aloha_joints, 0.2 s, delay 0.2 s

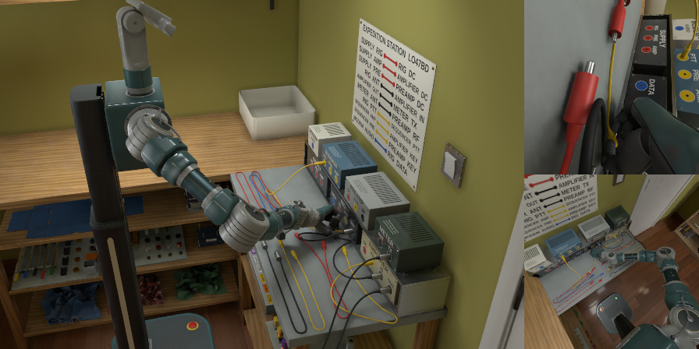R joints 53 47 -89 92 -11 -26 21, 622 -144 3, 73 -29 -62, 37 93 0, 3, tips 17 33 107, 18 58 108, 6 44 74, -10 40 66, -22 39 60. Torso joints 728. Base. Camera 72 -1411 1031, 19 84 -51, 97 -23 -1
[0.922, 0.820, -1.561, 1.610, -0.184, -0.457, 0.373, 0.03, 0.017, 0.033, 0.107, 0.018, 0.058, 0.108, 0.006, 0.044, 0.074, -0.010, 0.040, 0.066, -0.022, 0.039, 0.060, 0.728, 0.000, 0.000, 0.000]

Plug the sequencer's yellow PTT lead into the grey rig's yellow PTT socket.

[0.917, 0.819, -1.558, 1.606, -0.190, -0.455, 0.377, 0.00, 0.021, 0.056, 0.092, 0.023, 0.037, 0.094, 0.006, 0.044, 0.071, -0.010, 0.040, 0.063, -0.021, 0.040, 0.057, 0.728, 0.000, 0.000, 0.000]
